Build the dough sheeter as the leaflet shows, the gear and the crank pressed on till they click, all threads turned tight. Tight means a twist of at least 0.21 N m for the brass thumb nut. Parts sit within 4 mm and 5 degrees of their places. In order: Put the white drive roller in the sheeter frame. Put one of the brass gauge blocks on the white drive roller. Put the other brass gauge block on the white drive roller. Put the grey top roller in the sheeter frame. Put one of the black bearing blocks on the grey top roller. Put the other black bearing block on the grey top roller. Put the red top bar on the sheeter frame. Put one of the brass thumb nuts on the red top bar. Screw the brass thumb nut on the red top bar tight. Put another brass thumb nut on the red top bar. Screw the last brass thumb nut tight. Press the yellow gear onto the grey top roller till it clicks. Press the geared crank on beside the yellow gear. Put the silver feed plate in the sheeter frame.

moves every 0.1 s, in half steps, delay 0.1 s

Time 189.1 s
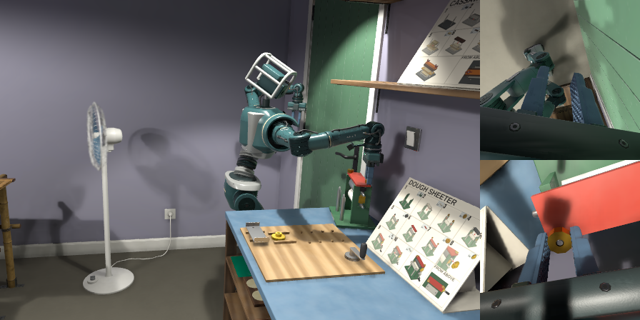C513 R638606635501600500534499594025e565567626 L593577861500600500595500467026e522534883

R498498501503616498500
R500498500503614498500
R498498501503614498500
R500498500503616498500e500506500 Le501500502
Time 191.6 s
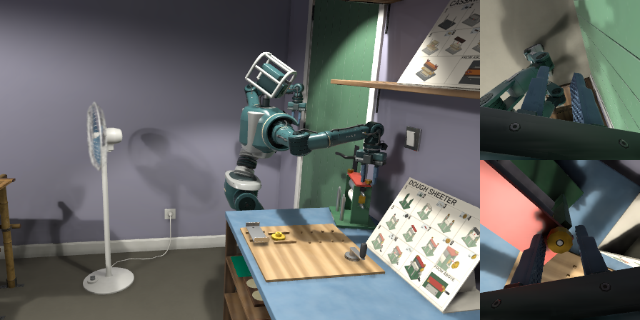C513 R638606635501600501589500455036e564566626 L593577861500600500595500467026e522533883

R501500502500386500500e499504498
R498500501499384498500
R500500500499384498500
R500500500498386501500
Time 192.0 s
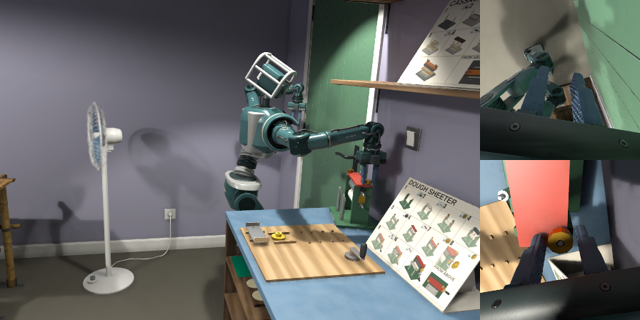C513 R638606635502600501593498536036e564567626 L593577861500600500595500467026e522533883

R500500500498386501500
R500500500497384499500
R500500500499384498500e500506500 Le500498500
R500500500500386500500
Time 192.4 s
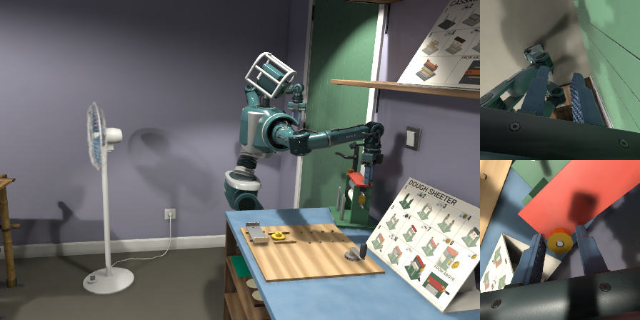C513 R638606635501600501536498593036e564567626 L593577861500600500595500467026e522533883

R502498499498386501500
R500500500498384501500
R500500500497384499500
R500500500499386498500
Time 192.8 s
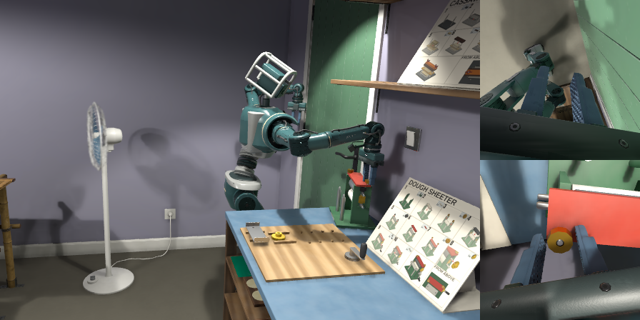C513 R638606635501600501455499589036e564567626 L593577861500600500595500467026e522533883

R500500500498386501500
R500500500498384501500
R500500500499384498500
R500500500499386498500
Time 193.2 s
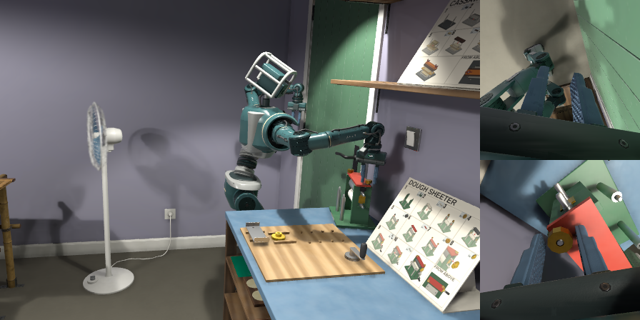C513 R638606635501600501404501527036e564567626 L593577861500600500595500467026e522533883

R500500500497386499500e499504498
R500500500498384501500
R500500500500384500500
R500500500500386500500
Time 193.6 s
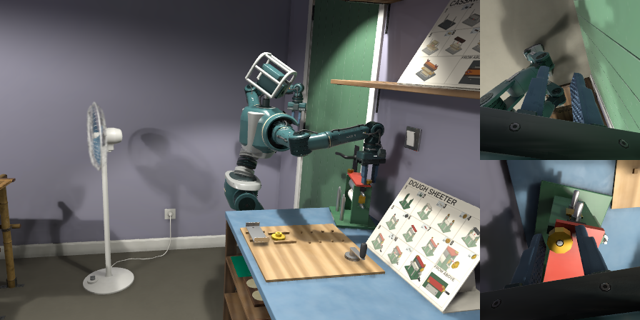C513 R638606635501600502416502447036e564567626 L593577861500600500595500467026e522533883

R500500500497388499500
R500500500497390499500
R500500500500416500500
R500500500500458500500
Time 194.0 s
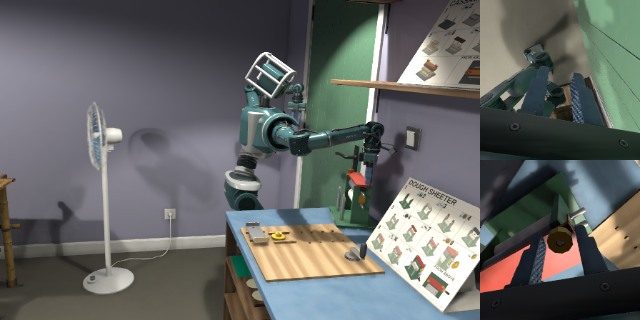C513 R638606635501600501474501403036e564567626 L593577861500600500595500467026e522533883

hold
hold
R500500500500502500476
hold
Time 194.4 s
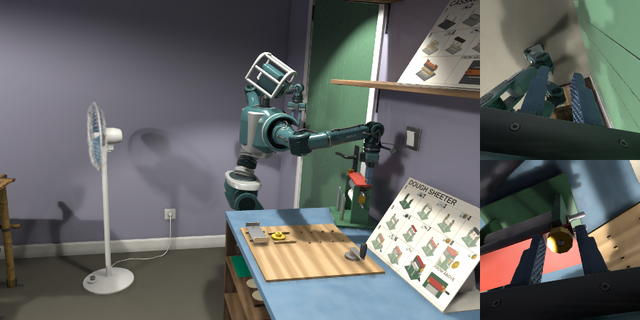C513 R638606635501600501479501402036e564567626 L593577861500600500595500467026e522533883

hold
hold
hold
hold
R500500500500514500500
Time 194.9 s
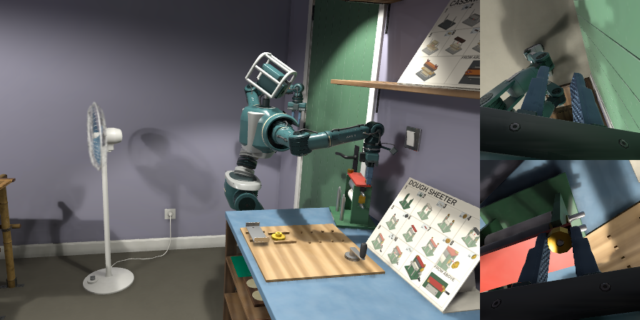C513 R638606635501600501478501402025e564567626 L593577861500600500595500467026e522533883

R500500500502540499500e500508500 Le500498500
R500500500502570499500
R500500500502596499500
R500500500502610499500
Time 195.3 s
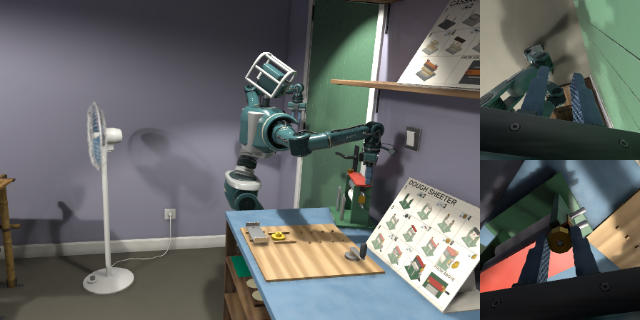C513 R638606635501600501445501416025e565567626 L593577861500600500595500467026e522532883

R500500500502614499500
R500500500503614498500
R500500500503614498500
R500500500503616498500
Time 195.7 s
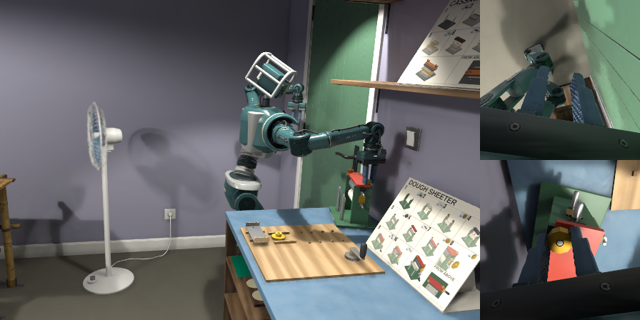C513 R638606635501600501401501483025e565567626 L593577861500600500595500467026e522533883

R500500500502616499500
R500500500502614499500
R500500500502614499500
R500500500503616498500e496504498
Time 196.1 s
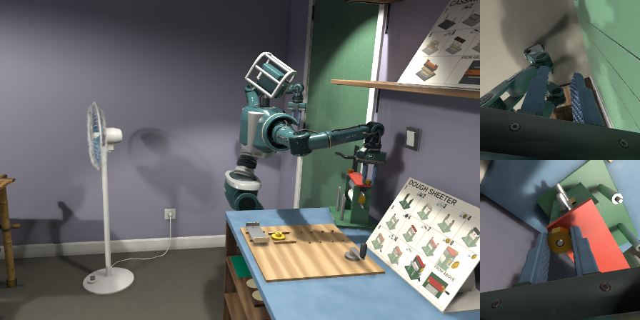C513 R638606635501600500421500562025e565567626 L593577861500600500595500467026e522533883

R500500500503616498500
R500500500502616499500
R500500500502614499500
R500498500502614499500
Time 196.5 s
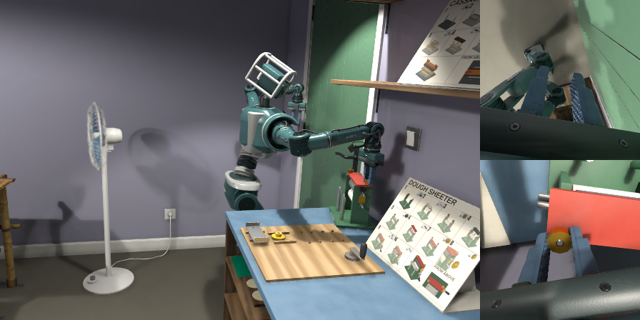C513 R638606635501600501493499600025e564567626 L593577861500600500595500467026e522533883

R500498500503616501500
R500498500503616498500
R500498500503614498500
R500498500503614498500e500506500 Le501500502
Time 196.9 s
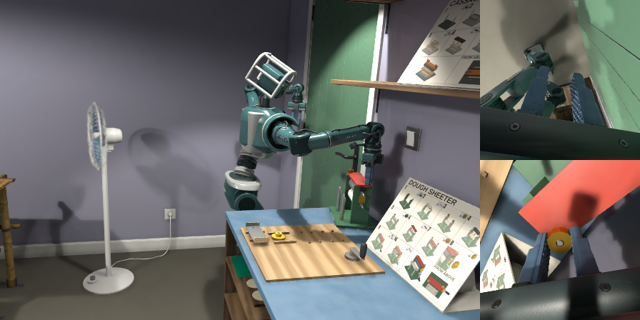C513 R638606635501600500569499572025e564566626 L593577861500600500595500467026e522533883

R500498500503616498500
R500498500503616498500
R500498500502616499500
R500498500502616499500
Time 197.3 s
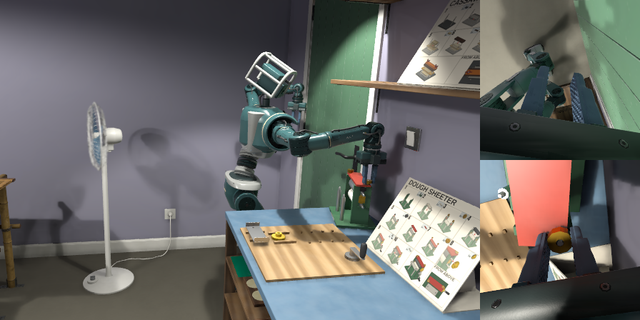C513 R638606635501600501600499497025e565567626 L593577861500600500595500467026e522533883

R500498500502614499500
R500498500502604499500
R500498500502586499500
R500498500502560499500
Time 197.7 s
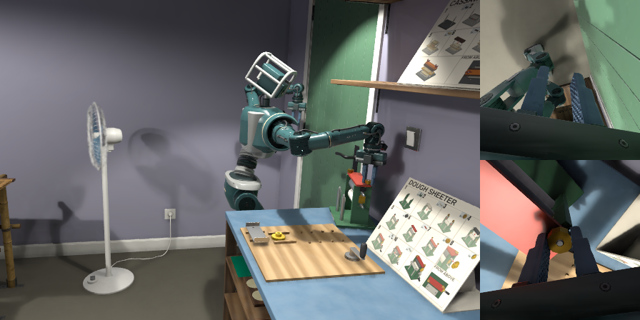C513 R638606635500600501569500428025e565567626 L593577861500600500595500467026e522533883

R500498500502528499500
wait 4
R500496500
hold
hold
R500496500502500499511
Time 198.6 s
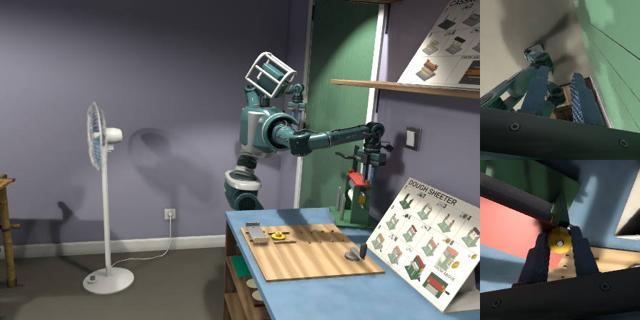C513 R638606635500600501554500416025e565567626 L593577861500600500595500467026e522533883

hold
hold
R500500500500500500500
R500502500500492500500
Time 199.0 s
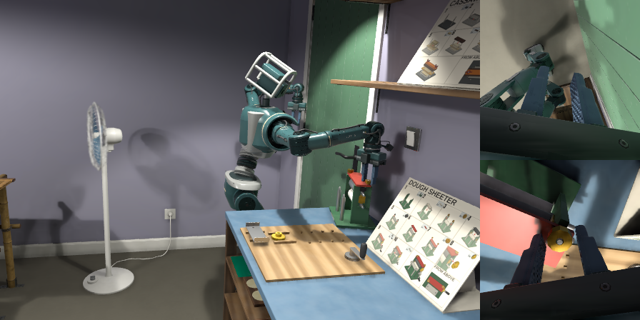C513 R638605635501600501554501416036e564567626 L593577861500600500595500467026e522533883

R498502501500478500500
R498502501500460500500
R500500500500448500500
R500500500500430500500
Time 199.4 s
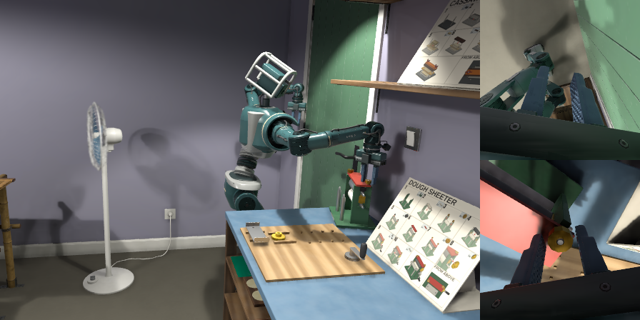C513 R638606635501600502574500433036e564567626 L593577861500600500595500467026e522533883

R500500500497406499500
R500500500497390499500e499504498
R500500500500386500500
R502500499500386500500
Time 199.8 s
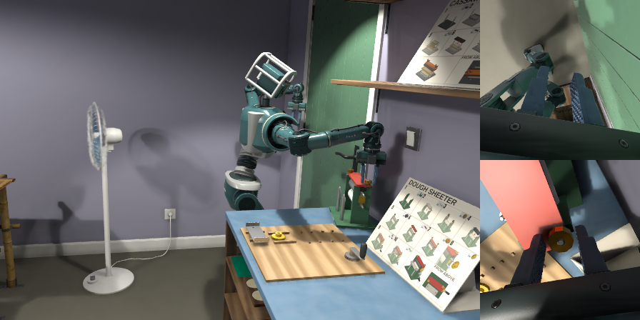C513 R638606635501600501600499500036e564567626 L593578861500600500595500467026e522533883

R500500500498386501500
R500500500497386499500
R500500500499384498500
R500500500500384500500
